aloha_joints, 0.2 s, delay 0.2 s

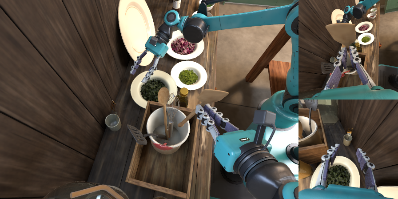R joints 16 30 117 56 79 -83, 686 -155 227, 42 73 -55, 87 -50 0, 58. L joints 15 -20 89 59 77 -93, 440 63 421, 43 -75 -50, -90 -41 -16, 10. Torso joints 84. Camera 523 270 832, 14 -46 -88, -98 -21 -4
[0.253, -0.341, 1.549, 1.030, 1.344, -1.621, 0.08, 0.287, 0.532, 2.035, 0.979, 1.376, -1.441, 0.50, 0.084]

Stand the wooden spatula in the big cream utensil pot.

[0.251, -0.329, 1.693, 1.029, 1.342, -1.619, 0.00, 0.287, 0.532, 2.035, 0.979, 1.376, -1.441, 0.50, 0.084]
